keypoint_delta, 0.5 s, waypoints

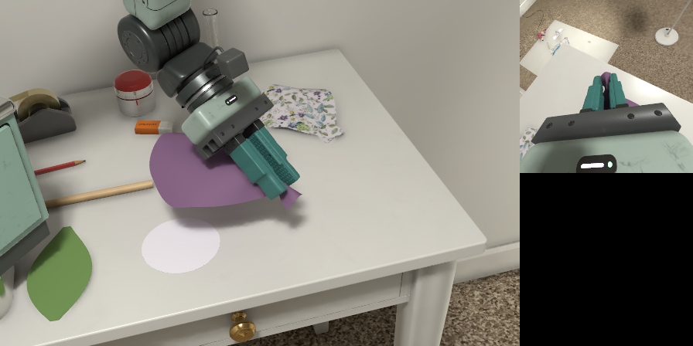R -2 470 584, 60 65 -46, -61 0 -79, 16. Camera 1326, -3 62 79, 100 5 0

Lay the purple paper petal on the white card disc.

R413548473509503529524503530
